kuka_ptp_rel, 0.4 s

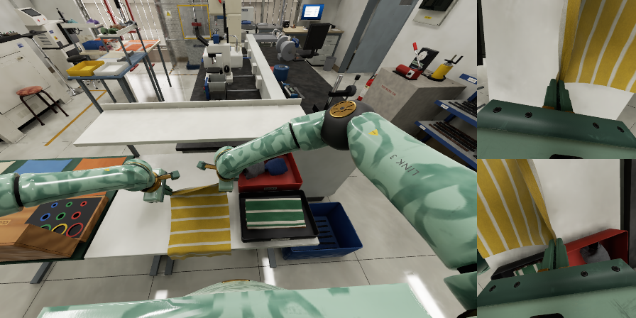R joints 91 1 -125 83 86 -54 20, 473 36 143, 29 14 -95, 96 -2 29, 2. L joints 74 53 -105 103 71 -60 -9, 459 261 120, 30 -8 -95, -96 -1 -30, 3. Torso joints 451. Base. Head -3 48. Camera 112 -4 686, 67 -3 -74, -5 -100 0

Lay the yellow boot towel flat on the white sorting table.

R: PTP_REL {A1 -8.41, A2 -1.36, A3 1.67, A4 -10.49, A5 -7.87, A6 1.74, A7 -3.06}
R: GRIP(0.5)
L: PTP_REL {A1 -5.09, A2 -4.08, A3 0.73, A4 -8.44, A5 -8.25, A6 7.73, A7 -0.98}
L: GRIP(6.2)
